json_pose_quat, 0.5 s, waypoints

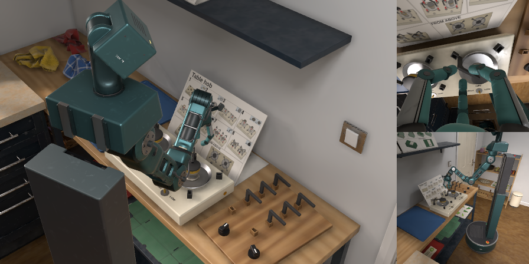R 554 74 183, 0 5 -100, -87 -49 -2, 27, tips 0 -22 152, 19 11 153, -19 11 153. Base. Camera -655 -604 1343, 68 38 -63, 49 -87 0
{"arm": {"position": [0.554, 0.074, 0.183], "rotation": [0.021, -0.864, 0.503, 0.014], "gripper": 0.027, "thumb": [0.000, -0.022, 0.152], "index": [0.019, 0.011, 0.153], "middle": [-0.019, 0.011, 0.153]}, "base": [0.000, 0.000, 0.000]}

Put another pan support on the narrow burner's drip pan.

{"arm": {"position": [0.552, 0.088, 0.166], "rotation": [0.014, -0.848, 0.530, 0.018], "gripper": 0.028, "thumb": [0.000, -0.023, 0.152], "index": [0.019, 0.012, 0.153]}, "base": [0.000, 0.000, -0.001]}
